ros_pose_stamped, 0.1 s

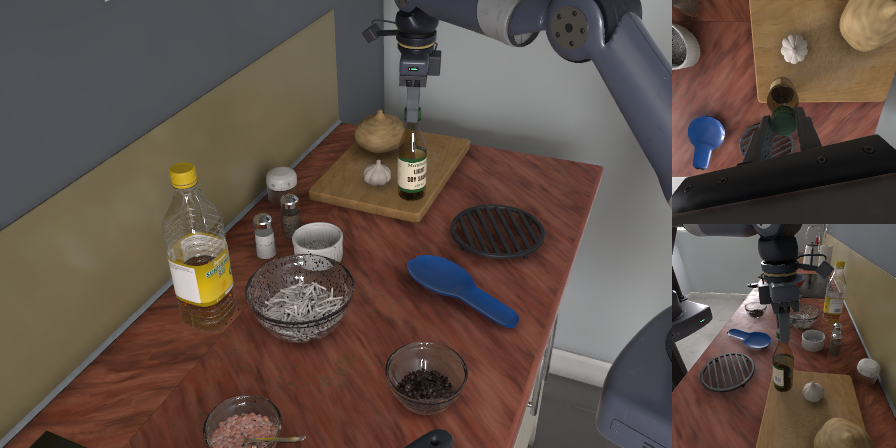R 690 -83 203, 4 -1 -100, 60 -80 4, 29. Camera -86 838 757, 61 -56 -55, -70 -71 -5
pose: {position: {x: 0.6904, y: -0.0834, z: 0.2031}, orientation: {x: 0.949, y: 0.315, z: 0.019, w: 0.013}}
gripper: {position: 0.0292}

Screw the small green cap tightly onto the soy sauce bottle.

pose: {position: {x: 0.6901, y: -0.0826, z: 0.1738}, orientation: {x: 0.951, y: 0.310, z: 0.013, w: 0.010}}
gripper: {position: 0.0000}
